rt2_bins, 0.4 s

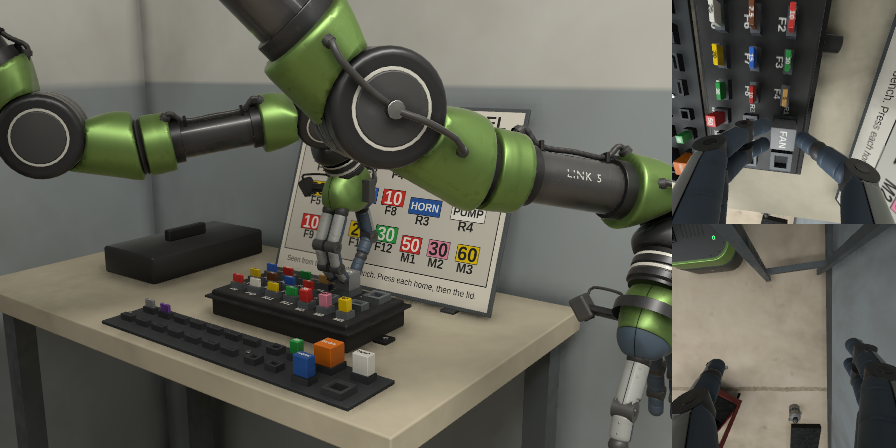R 493 -550 6, 0 0 -100, 100 0 0, 126, tips 0 -75 146, 12 74 147, -12 74 147. L 572 -96 78, -6 -1 -100, 100 3 -6, 26, tips 0 21 144, 12 -22 147, -12 -22 147. Base. Camera -225 -773 376, 73 64 -22, 66 -75 -1

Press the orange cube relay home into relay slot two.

0 128 128 128 128 128 128 0 128 128 128 128 128 128 128 128 128 128 128 132 128 128 128 189 128 130 129 128 127 128 128 127 128 128 128 128
